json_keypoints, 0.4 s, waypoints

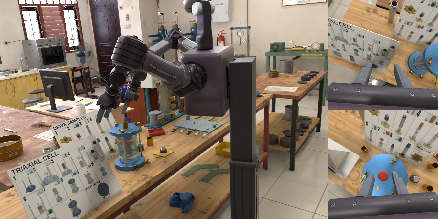R 521 -37 319, 44 16 -88, 34 -94 0, 40. L 457 248 376, 50 0 -87, 0 -100 0, 50. Base. Camera -298 1284 759, 39 -88 -28, -92 -38 -8
{"right": {"points": [468.1, -55.5, 425.3, 511.0, -8.6, 319.2, 531.4, -65.0, 319.4]}, "left": {"points": [396.9, 248.0, 479.3, 457.2, 213.3, 375.6, 456.9, 282.9, 375.5]}, "base": [0.0, 0.0, 0.000]}

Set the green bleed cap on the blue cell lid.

{"right": {"points": [460.3, -77.4, 465.4, 506.4, -33.8, 359.2, 522.7, -91.5, 359.5]}, "left": {"points": [396.9, 248.4, 479.3, 457.2, 213.7, 375.5, 456.9, 283.4, 375.5]}, "base": [0.1, 0.0, 0.000]}
